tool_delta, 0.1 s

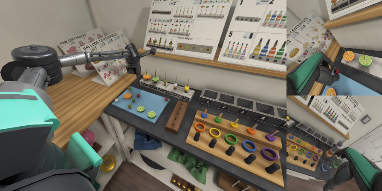R 384 234 88, 0 100 0, 65 0 76, 96, tips 15 -12 123, 21 106 124, 4 106 125, -13 107 122, -28 104 102. L -68 408 642, 7 100 2, 30 0 -96, 7, tips 15 -30 125, 15 -60 126, 6 -44 69, -10 -41 61, -22 -40 55. Base. Head 41 35. Camera 516, -6 66 75, 100 9 0

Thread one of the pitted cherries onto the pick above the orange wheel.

R500500500 L534477465500500500493t500493498i501506498m500500500r500500500l500500500 B500500500
